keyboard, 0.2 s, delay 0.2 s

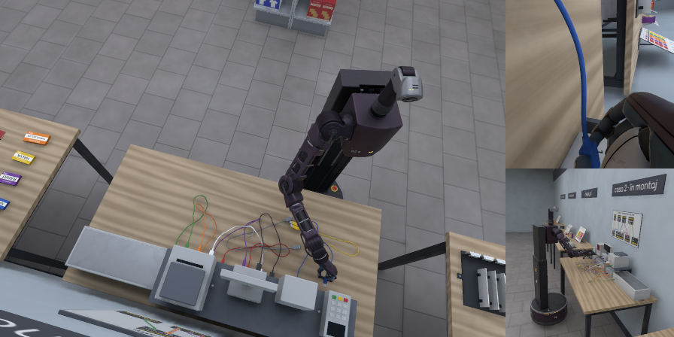R 395 1364 117, -16 71 -69, 97 0 -23, 4, tips 17 28 91, 15 51 92, 6 38 53, -9 36 47, -18 35 43. Base. Camera 2210, 5 90 43, 100 -6 0

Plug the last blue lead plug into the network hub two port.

> a3 f5 s11 x4
